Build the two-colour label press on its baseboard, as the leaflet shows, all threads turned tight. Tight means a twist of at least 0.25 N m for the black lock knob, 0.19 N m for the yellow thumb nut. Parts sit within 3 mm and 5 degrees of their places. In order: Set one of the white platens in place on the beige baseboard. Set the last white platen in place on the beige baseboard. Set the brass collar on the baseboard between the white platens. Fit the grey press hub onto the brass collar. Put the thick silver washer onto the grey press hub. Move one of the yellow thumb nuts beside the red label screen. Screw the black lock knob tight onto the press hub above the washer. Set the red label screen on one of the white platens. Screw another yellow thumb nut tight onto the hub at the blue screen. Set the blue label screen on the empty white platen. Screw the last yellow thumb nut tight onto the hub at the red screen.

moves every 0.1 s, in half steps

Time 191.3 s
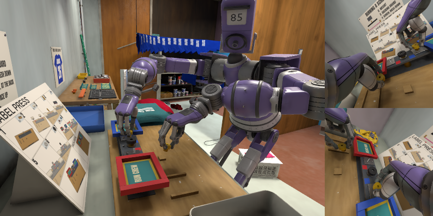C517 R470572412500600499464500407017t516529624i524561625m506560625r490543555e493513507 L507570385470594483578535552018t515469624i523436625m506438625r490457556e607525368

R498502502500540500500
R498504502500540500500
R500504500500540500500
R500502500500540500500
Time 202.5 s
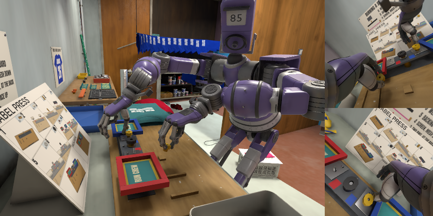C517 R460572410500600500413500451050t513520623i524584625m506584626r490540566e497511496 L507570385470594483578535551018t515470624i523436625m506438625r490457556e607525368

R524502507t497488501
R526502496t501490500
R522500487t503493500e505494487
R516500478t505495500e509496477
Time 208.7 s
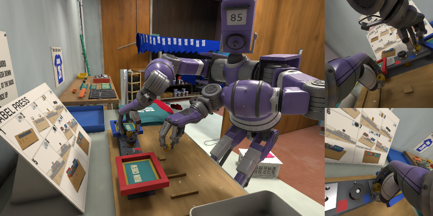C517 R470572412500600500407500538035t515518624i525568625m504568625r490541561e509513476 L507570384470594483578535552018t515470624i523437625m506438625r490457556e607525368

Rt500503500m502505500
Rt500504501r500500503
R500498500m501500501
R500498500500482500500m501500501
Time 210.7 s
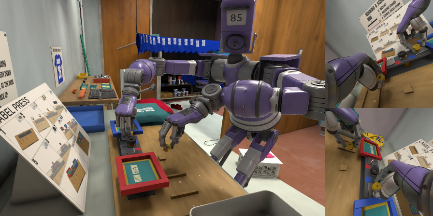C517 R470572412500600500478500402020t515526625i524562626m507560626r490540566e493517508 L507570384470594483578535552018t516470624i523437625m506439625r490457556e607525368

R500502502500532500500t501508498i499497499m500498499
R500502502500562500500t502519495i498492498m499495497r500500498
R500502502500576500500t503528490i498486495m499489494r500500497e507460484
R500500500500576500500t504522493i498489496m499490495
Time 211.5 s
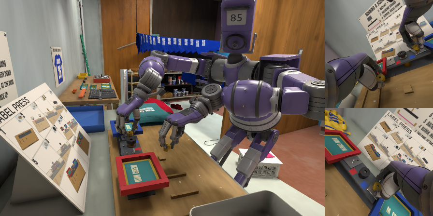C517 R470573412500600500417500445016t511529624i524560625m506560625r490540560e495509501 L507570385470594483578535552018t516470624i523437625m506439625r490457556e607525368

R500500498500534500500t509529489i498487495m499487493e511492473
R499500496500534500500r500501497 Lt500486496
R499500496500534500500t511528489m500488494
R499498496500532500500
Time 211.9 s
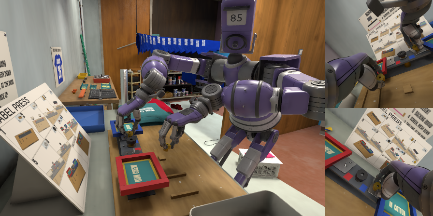C517 R470573413500600500406500467014t509530624i525559625m505558624r490542557e497508496 L507570385470594483578535552018t516470624i523437625m506439625r490457556e607525368

R499498496500522500500t513528489m500489495r500501499
hold
Rt515528489r500501499
hold
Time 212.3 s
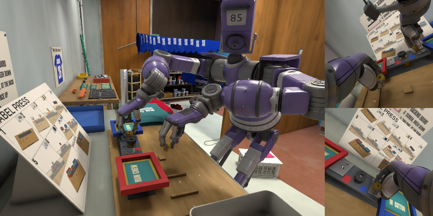C517 R471573413500600500404500473014t509530623i525559625m505558624r490543556e498509494 L507570385469594483578535551018t516470624i523437625m506439625r490457556e607525368

R497498497500502500500
R497498497500514500500
R498500498498528498500t516529489i496487495
R498500498498536498500
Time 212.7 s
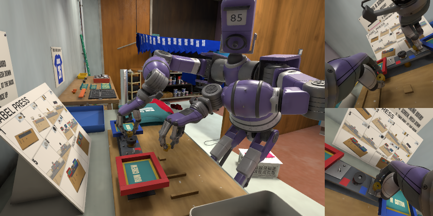C517 R470573413500600499401500485014t510530624i524560625m505557624r490543556e499509492 L507570385469594483578535552018t516470624i523437625m506439625r490457556e607525368

R498500498500538500500e519502463
R497500497500540500500
R497500497500538500500t517529488i497486494m501491495 Lt499486496i499508497
R497500497500538500500
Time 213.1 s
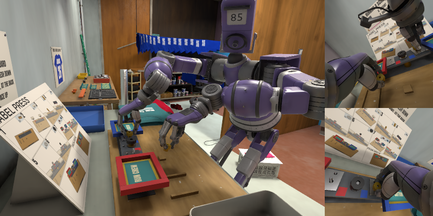C517 R471573413500600500401500512014t509529624i524560625m506558624r490543556e503510485 L507570385470594483578535552018t515470624i523437625m506439625r490457556e607525368

R497500497500536500500
R497498497500526500500t519530488m499490495
hold
hold
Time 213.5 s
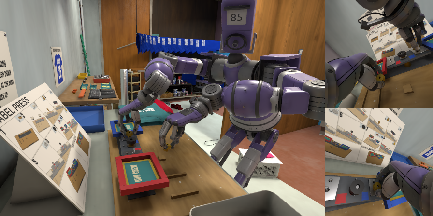C517 R471573413500600500403500525014t509530624i524560625m505558624r490543556e506512480 L507570385470594483578535552018t514470624i523437625m506439625r490457556e607525368

hold
R496500499498516500500
R496500501498526500500
R496500501500520498500
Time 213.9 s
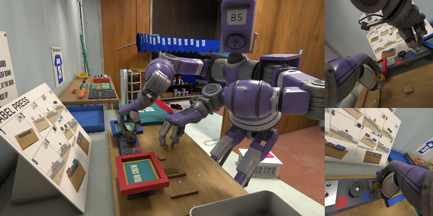C517 R471573413499600499406500535015t509529624i524560625m505559624r490543556e507512478 L507570384469594483578535552018t514470624i523437625m506439625r490457556e607525368

hold
hold
R497498503500504500500
hold
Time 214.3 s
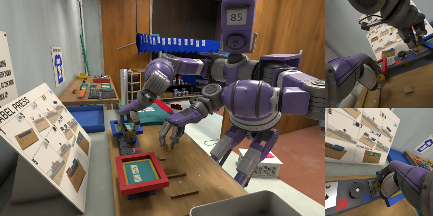C517 R471573412500600500407500537016t516529624i524559625m505559624r490543556e508513477 L507570384470594483578535552018t514470624i523437625m506439625r490457556e607525368

hold
Rt510523492i497490496m500491496
Rt503508498i499496499m500497499
R497498503t500499500i500501500m500501500
Rm500501500
Rt501499500i500502500m500502500
Rt501499500i500502500m500503500
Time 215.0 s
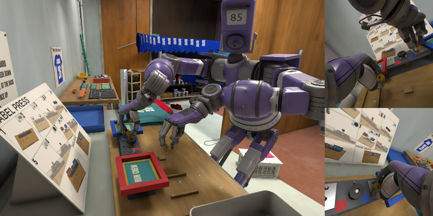C517 R470572413500600500407500538021t515525625i524561625m505560624r490543556e508513477 L507570385470594483578535552018t514470624i523437625m506439625r490457556e607525368

Rt501497499i500506500m500507500r500499502 Lt501486496i499507498
Rt501495499i500509500m501509500r500499505
Ri500508501m501508501r500499505
Rt500499500m501505501r500499506
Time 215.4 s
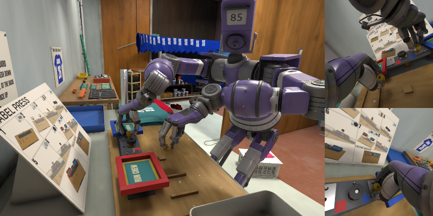C517 R470572413500600500407500538033t516520624i524569625m506568624r490542560e508513477 L507570385470594483578535552018t515470624i523437625m506439625r490457556e607525368

Rt499501500i500502500m501504501r500499505
R500500500m501504501r500499504
R500498500i500501500m500504501
Rm500504501r500500501
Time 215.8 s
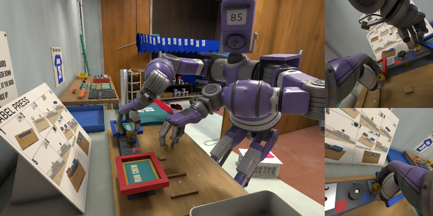C517 R470572413500600500407500538035t515521624i524571625m507571625r490540565e508513477 L507570385470594483578535552018t515470624i523437625m506439625r490457556e607525368

R500496500r500500501
R505480505500496502500e495476513
R512462510498490502500m500499500
R527464521497478507500
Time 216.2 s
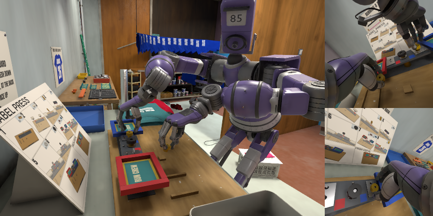C517 R471568414499600499406499535037t515521624i524572626m506574626r490540566e507509480 L507570384470594484578534552018t515470624i523437625m506439625r490457556e607526368

R541476530496468509500
R549486538494464511500
R549486538494462511500
R549488536494462510500e479472562
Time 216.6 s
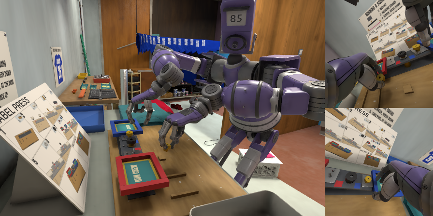C517 R480564421491599494401492510036t515521624i524572626m506572626r490540566e499501494 L507570385469594483578535552018t515470624i523437625m506439625r490457556e607526368

R549488536496464509500e484472559
R549488538496464509500e488476556
R549488538496462511500 L496500501
R549486536494462511500 L477494499505494495500
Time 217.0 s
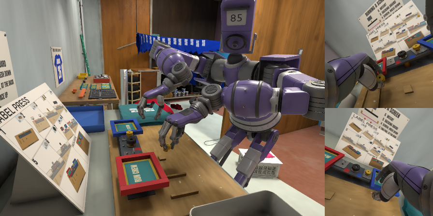C517 R489561428486598488402485487036t515521624i524572626m506572626r490540566e496496507 L507570384470594484578535552018t515470624i523437625m506439625r490457556e607525368

R549486538494464510500 L456488497510486488500
R547488537494464510500e494488557 L442484496513480483500
R545488537496464509500e497488554 L434482496514476481500t502485496
R540488532496468509500e498492549 L431482494514476481500t502484495i499508497m500508496
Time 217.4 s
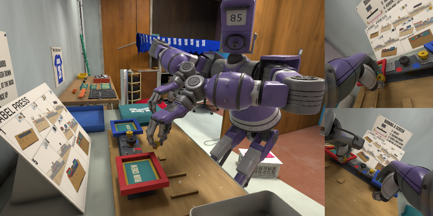C517 R499558435482596479411475462036t515521624i524572626m506572626r490540566e495494519 L498568384480597488575523562018t515470624i523437625m506439625r490457556e592522372

R532490526497476507500 L429480495514476481500t502482494i499509497m500509496
R517496515499486504500 L432482496514476481500t502479493i498510496
L434484496513478483500m500509496e415478559
R500502500 L456504497508484490500
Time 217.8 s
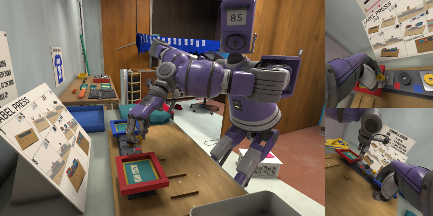C517 R505556440481595474419470450036t515521624i524572626m506572626r490540566e495494524 L482564384498600498564503577017t516470624i523437624m507439625r490457556e573518384

L479518496503492495500
L495518497
hold
hold
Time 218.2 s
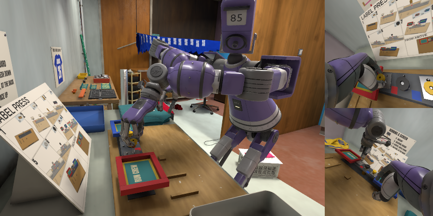C517 R505557439481595475419471450036t515521624i524572626m506572626r490540566e495494524 L479566384500600500561500579017t516470624i522437624m507439625r490457556e569519387

hold
L502504498
L502508498500498500500t500480493i499510497
L502510500
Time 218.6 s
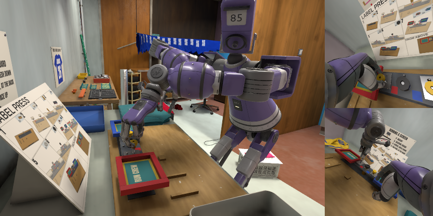C517 R505557439481595475419471450036t515521624i524572626m506572626r490540566e495494524 L480567383500600500560500580017t516470624i522437624m507439625r490457556e569519387

L500510500
L500510500
L500510500t500483495i499509498m499508497
Lt499486496i500507498m499506497
